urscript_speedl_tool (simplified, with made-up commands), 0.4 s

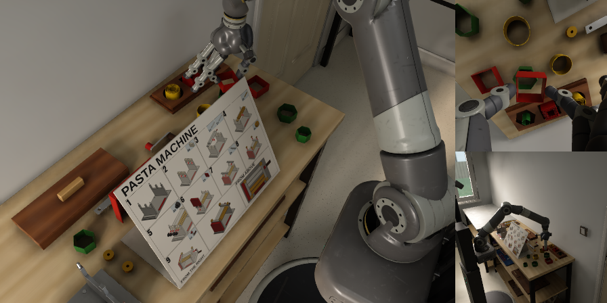R 44 794 896, -3 100 -3, -92 -4 -39, 49, tips 0 -38 176, 30 116 164, 0 35 178, -30 116 164. Base. Camera 915, 4 79 61, 100 -5 0

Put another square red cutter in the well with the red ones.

speedl(in_tool([-0.178, 0.102, 0.011, 0.02, 0.02, -0.69]), a=5)
rq_move(197)
set_thumb([0.000, 0.000, 0.000])
set_index([0.000, 0.000, 0.000])
set_middle([0.000, 0.000, 0.000])
set_ring([0.000, 0.000, 0.000])
set_base([0.000, 0.000, 0.000])
